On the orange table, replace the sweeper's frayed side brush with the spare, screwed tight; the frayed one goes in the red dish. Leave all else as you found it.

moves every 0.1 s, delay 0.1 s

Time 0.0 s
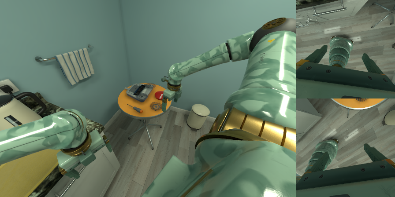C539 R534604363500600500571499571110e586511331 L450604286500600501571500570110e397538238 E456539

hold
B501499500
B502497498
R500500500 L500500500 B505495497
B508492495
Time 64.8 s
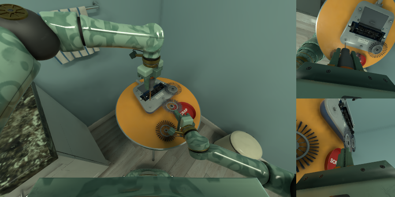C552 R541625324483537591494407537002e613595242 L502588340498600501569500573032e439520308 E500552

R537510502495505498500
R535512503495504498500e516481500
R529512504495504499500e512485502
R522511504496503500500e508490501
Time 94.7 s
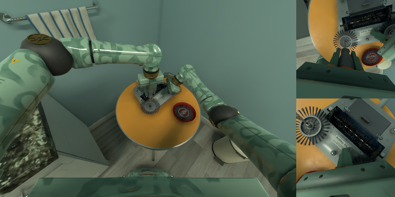C552 R525633367449586502486489598000e570583295 L503602341499600502596500529032e439532310 E500552

L500498500500467500500
L500499499500459500500
L500500499500460500500
L500502500500474500500
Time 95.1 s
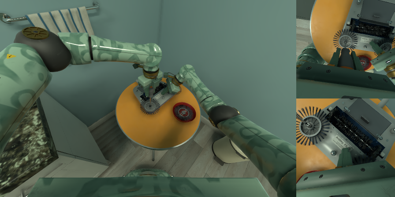C552 R525634367449586502486489598000e570583295 L503602340499600501572500569032e440529310 E500552

L500505501500492500500
L500504501500512500500
L500504501500526500500
L501504502500533500500
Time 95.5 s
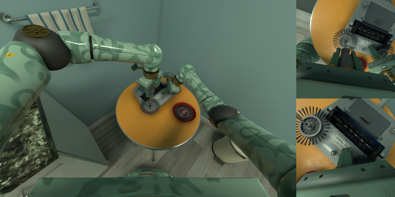C552 R525634367449586502486489598000e570583295 L503602340499600502570499572032e441528310 E500552

L501504502499535500500
L501504502499535500500
L500504501500533500500
L500504501500522500500
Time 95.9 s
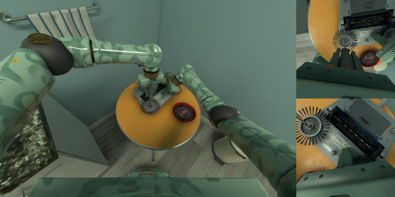C552 R525634367449586502486489598000e570583295 L503602341500600501595500532032e440532310 E500552

hold
hold
hold
L499501500
L499499500500498501500
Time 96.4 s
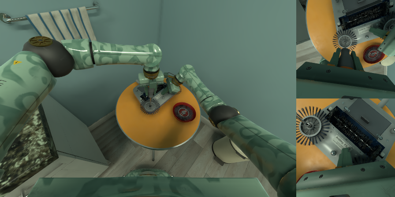C552 R525634367449586502486489598000e570583295 L503602341500600502598499519032e439533310 E500552

L499498500500481501500
L499498500500462500500
L498499499500452500500
L496500500500453500500
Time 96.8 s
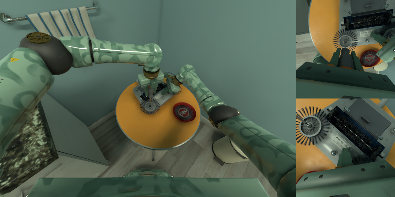C552 R525633367449586502486489598000e570583295 L503602340499600502593500537032e439530310 E500552

L497503500500470500500
L499505501499490500500
L500504501499511500500
L501504502500526500500
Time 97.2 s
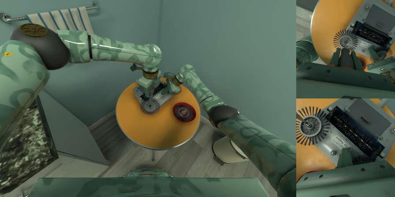C552 R525634367449586502486489598000e570583295 L502602340499600501562500578032e440527309 E500552

L501504502500534499500
L501504502500535499500
L501504502500535500500
L501504502500533500500
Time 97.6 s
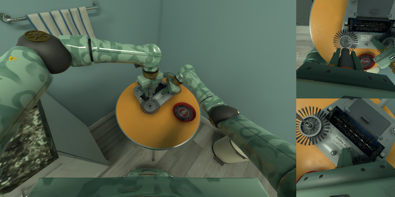C552 R525634367449586502486489598000e570583295 L502602341500600502588499548032e439531310 E500552

L500504502500522500500
hold
L500504501500503500500
hold
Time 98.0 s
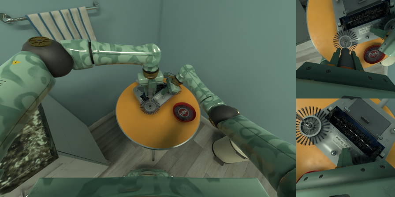C552 R525634367449586502486489598000e570583295 L503602341500600502598499519032e438533310 E500552

hold
L500497501
L498491499500499500500
L492488492500491500500
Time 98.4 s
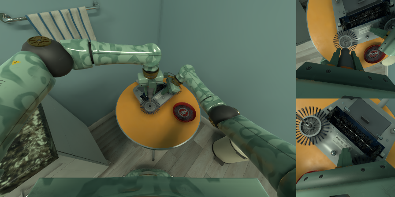C552 R525633367449586502486489598000e570583295 L503601341500600502598500518032e438533310 E500552

L485490482500482501500
L477490472500473501500
L473489466499467501500
L474489468499469501500
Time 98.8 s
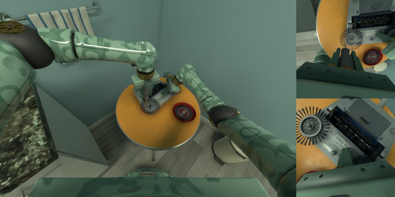C552 R525633367449586502486489598000e570583295 L497598334499600502591500540032e431526309 E500552

L479491474499475501500
L488495485499486500500
hold
hold
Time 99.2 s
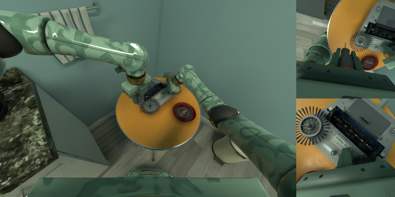C552 R525634367449586502486489598000e570583295 L489594323498600502572500569032e423517306 E500552

L501501501500500501500
hold
L500500501
hold
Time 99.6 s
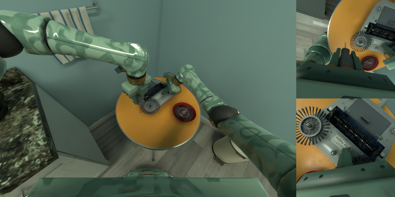C552 R525634367449586502486489598000e570583295 L489594323498600501571501570032e423517306 E500552

hold
L500500502
hold
L500501502
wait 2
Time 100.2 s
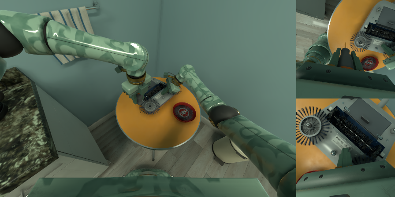C552 R525634367449586502486489598000e570583295 L489594323498600501572501570032e423517306 E500552

hold
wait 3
L505499507500499499500
L510499514500498499500
L516501520500497500500
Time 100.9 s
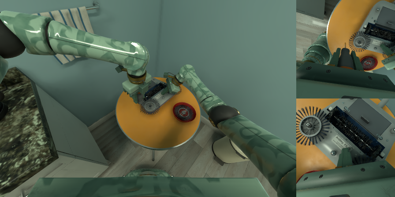C552 R525634367449586502486489598000e570583295 L490594325498600501571500571032e424517306 E500552

L520504524500497500500
L521509526500497499500
L520513526501496499500
L518514523
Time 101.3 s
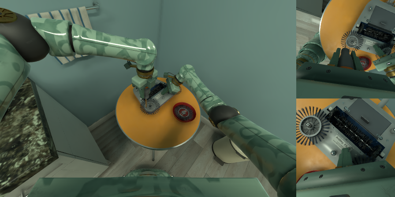C552 R525634367449586502486489598000e570583295 L497597334498600501568501574032e432521308 E500552

L514513518501498500500
L508508510
L503503504500499499500
hold
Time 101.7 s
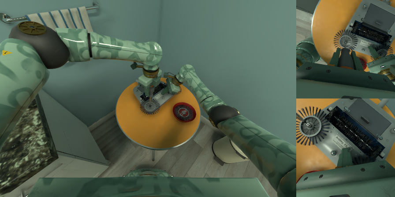C552 R525634367449586502486489598000e570583295 L502601340498600501565500576032e440526309 E500552

hold
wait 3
L500502501
L500503501
L501506501
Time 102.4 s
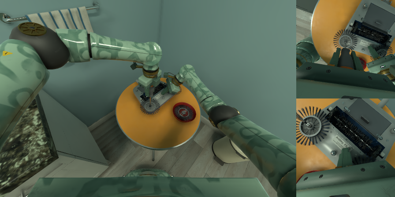C552 R525634367449586502486489598000e570583295 L502601340499600501565500576032e440527309 E500552

L501507501500502500500
L501505501500515500500
L501504501500528500500
L501504502500535500500
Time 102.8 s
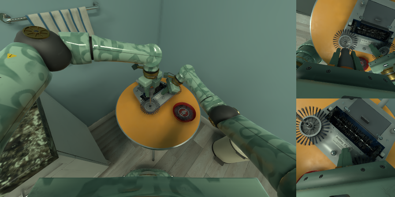C552 R525634367449586502486489598000e570583295 L503602341499600501575500566032e440528310 E500552

L500504502500534500500
L500504502500523500500
hold
hold
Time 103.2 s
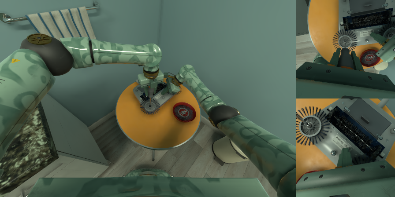C552 R525634367449586502486489598000e570583295 L503602341500600502594499535032e439532310 E500552

hold
L500504501500511500500
L500504501500529500500
L501505501500542500500
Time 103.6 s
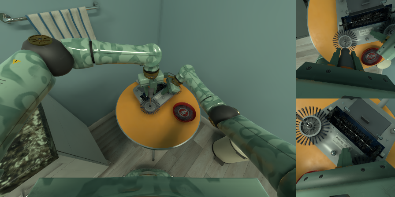C552 R525634367449586503486489598000e570583295 L503602341500600501597499524032e439533310 E500552

L501505501500547500500
L501504501500549500500
L501504501500549500500
L501504501500549500500
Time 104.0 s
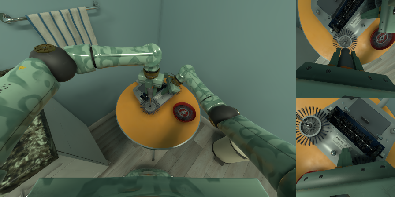C552 R525634367449586502486489598000e570583295 L504602341501600501591499459032e438538310 E500552

L501504500501548500500
L501504500501548500500
L501504500501549500500
L501505500500549500500
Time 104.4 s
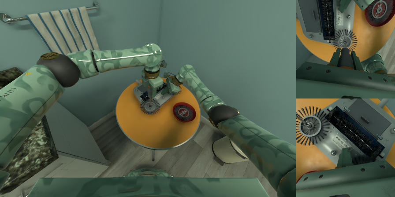C552 R525634367449586503486489598000e570583295 L505602340501600500545499411032e438543310 E500552

L500504500500549499500
L500504499500548499500
L500505499501548499500
L500504499501549499500
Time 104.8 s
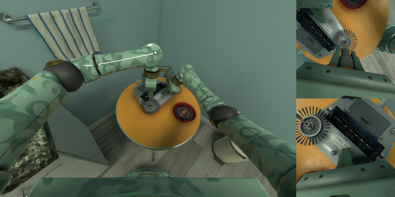C552 R525634367449586502486489598000e570583295 L505602340501600499479499402032e439547309 E500552

L500504499500549499500
L499504500500549499500
L499504499500549499500
L499504499500549499500
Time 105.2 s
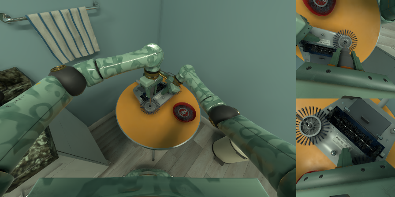C552 R525634367449586503486489598000e570583295 L504602339500600498422499438032e439551309 E500552

L499504500500548499500
L498504500500548499500
L498504500500549499500
L498505501500549499500
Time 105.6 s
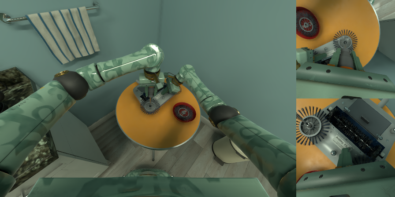C552 R525634367449586502486489598000e570583295 L504602339499600499400499500032e439555308 E500552

L498505501499549499500
L499504501499543499500
L499504501500532500500
L500504501500519500500
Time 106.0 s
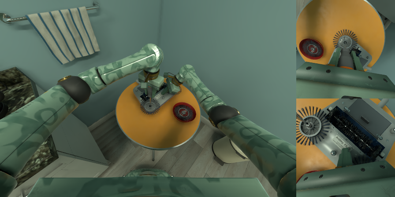C552 R525634367449586502486489598000e570583295 L503602339498600499419499559032e440559307 E500552

L500504501499509499500
hold
L500504500
hold
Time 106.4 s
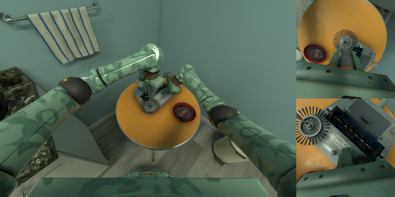C552 R525634367449586502486489598000e570583295 L503602339499600499427500568032e440560307 E500552

L500499501500498500500
L500495501499493500500
L501494500499480500500
R500507499 L502495499500461500500
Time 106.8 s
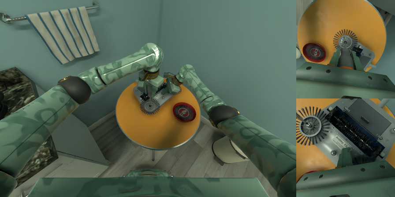C552 R525633366449586502486489598000e570583295 L503601339499600498422500562032e440560307 E500552

L502499500500448500500
L502499500500444500500
L502499500500443500500
L502500501500443501500
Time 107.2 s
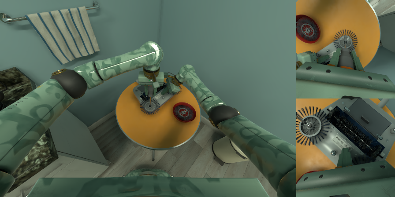C552 R525633367449586503486489598000e570583295 L504601338500600498400500495032e438554308 E500552

L502500502500442501500
L502500502500442500500
L501500502500443500500
L500500503500443500500
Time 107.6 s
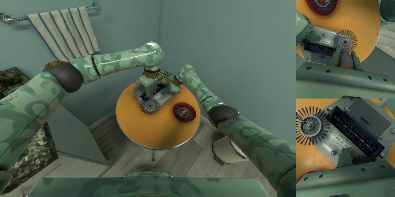C552 R525634367449586503486489598000e570583295 L504601339501600499429500430032e438548309 E500552

L501500503500443500500
L501500503500443500500
L500499503500443500500
L499499502500442500500
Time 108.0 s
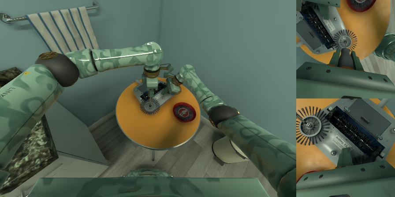C552 R525634367449586503486489598000e570583295 L505601340502600501513500401032e438542310 E500552

L499500502500442500500
L498500502500443500500
L498500502500443500500
L498500501500443500500
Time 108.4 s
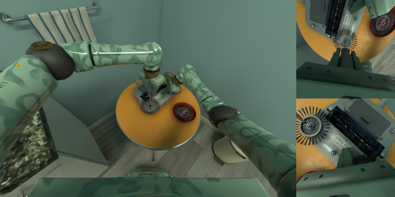C552 R525634367449586503486489598000e570583295 L504601340501600502582500442032e438536310 E500552

L498500501499443500500
L498499501500443500500
L498499500500442500500
L498500499500442500500
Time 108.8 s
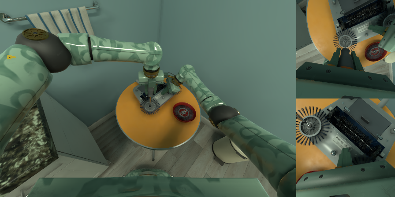C552 R525634367449586503486489598000e570583295 L503601341499600502598500520032e440529310 E500552

L498500499500443500500
L499500499500443500500
L500499499500450500500
L500500500500464500500
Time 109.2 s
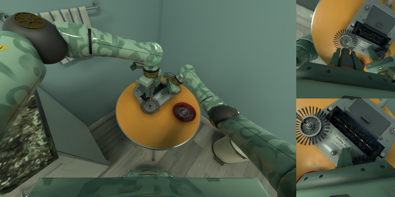C552 R525634367449586503486489598000e570583295 L502601340498600501552500585032e442523309 E500552

L499500500500479500500
L499500500500491500500
L500500500
hold
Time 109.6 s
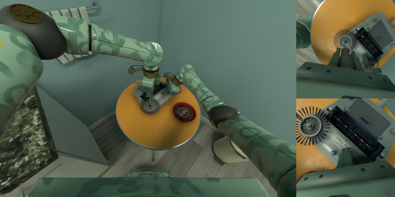C552 R525634367449586503486489598000e570583295 L502601340498600501528500596032e443520308 E500552

hold
hold
L500500501
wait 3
L500502501
L500504501
L500506501
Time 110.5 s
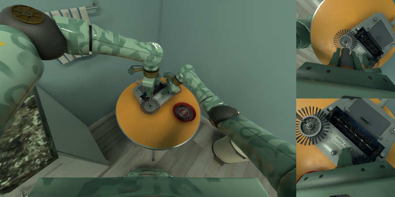C552 R525634367449586503486489598000e570583295 L502601340498600501528500596032e444520308 E500552

L500507501500502500500
L500505502500513500500
L500504502500526500500
L500504502500533500500
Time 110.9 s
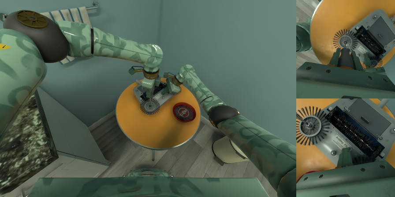C552 R525634367449586503486489598000e570583295 L502603340498600501539500592032e444522309 E500552

L500503502500535500500
L500501502500534500500
L500501502500532500500
L500501502500521500500
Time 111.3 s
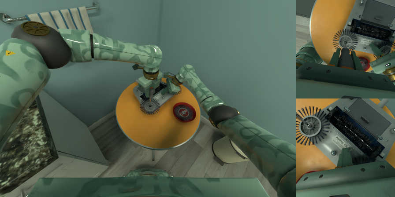C552 R525633367449586503486489598000e570583295 L503603341499600502577500564032e442526309 E500552

L500501501500509500500
L500501501
hold
L500501501500504500500
L501502501500522500500
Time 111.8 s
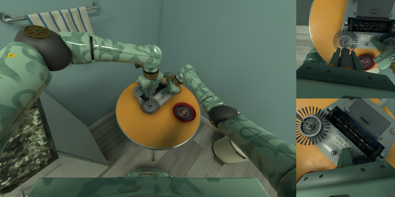C552 R525634367449586503486489598000e570583295 L503603341499600501585500553032e441528309 E500552

L501503501500542500500
L502504501500552500500
L502504501500555499500
L502504501500556499500
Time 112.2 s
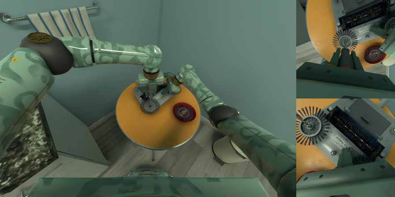C552 R525634367449586503486489598000e570583295 L503603341500600502600500508032e440532310 E500552

L502504500500556499500
L502504500500555500500
L502503500500555500500
L501504499500555499500
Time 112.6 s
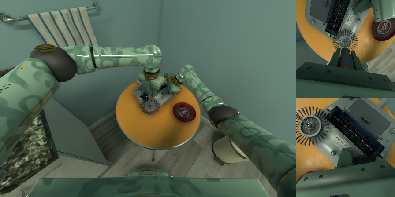C552 R525634367449586503486489598000e570583295 L504603341501600501576500435032e438538310 E500552

L501504499500556499500
L500504499500556499500
L500504499500556500500
L500504499500555499500
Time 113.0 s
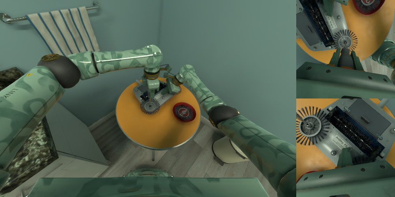C552 R525634367449586503486489598000e570583295 L505603340502600500508500400032e438544310 E500552

L499503499500555499500
L499504499500556499500
L499504499500556500500
L499504499500555500500
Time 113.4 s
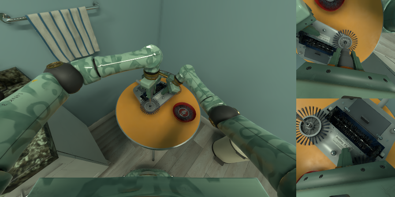C552 R525634367449586503486489598000e570583295 L504603339501600499435500424032e438549309 E500552

L498504500499555499500
L498504500499556499500
L498504500499556500500
L498504501500556500500
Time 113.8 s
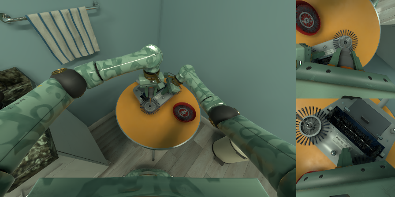C552 R525634367449586503486489598000e570583295 L504603339500600498400500491032e439554308 E500552

L498504501499553499500
L498503501499541499500
L499504501500528500500
L499504501500514500500
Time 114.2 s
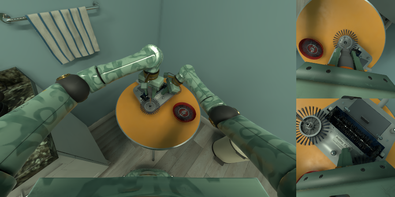C552 R525634367449586503486489598000e570583295 L503603339499600499419500558032e439558307 E500552

L499504501500505500500
hold
hold
L500495501500496500500
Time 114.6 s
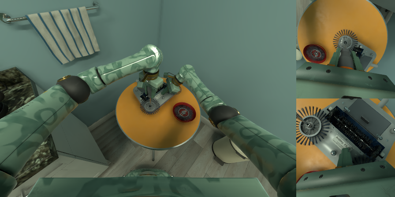C552 R525634367449586503486489598000e570583295 L503603339499600499426500568032e439559307 E500552

L501491500500488501500
L502491500500469501500
L502497499499452500500
L502499501500442500500
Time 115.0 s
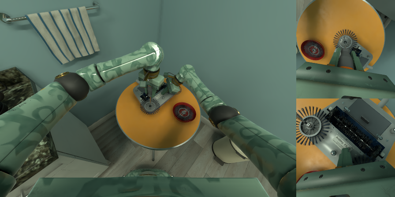C552 R525633367449586503486489598000e570583295 L503601339499600499414499551032e439556308 E500552

L502500501500441500500
L503500501500441500500
L502500501500441500500
L501499502500440500500
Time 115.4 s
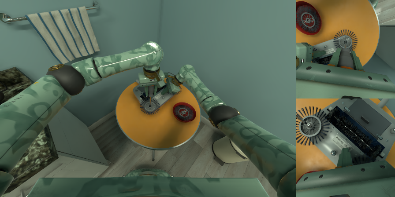C552 R525633367449586503486489598000e570583295 L504601339501600498404500471032e438550309 E500552

L501499502500440500500
L501500503499440500500
L501500503499441500500
L501500503500441500500
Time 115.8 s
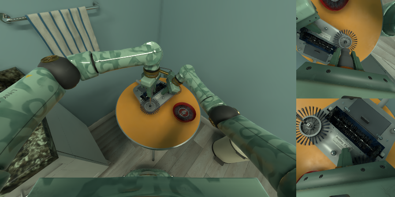C552 R525634367449586503486489598000e570583295 L504601339502600499460500408032e437544310 E500552

L500500503500441501500
L499499503500440501500
L499499503500440500500
L499500502500441500500
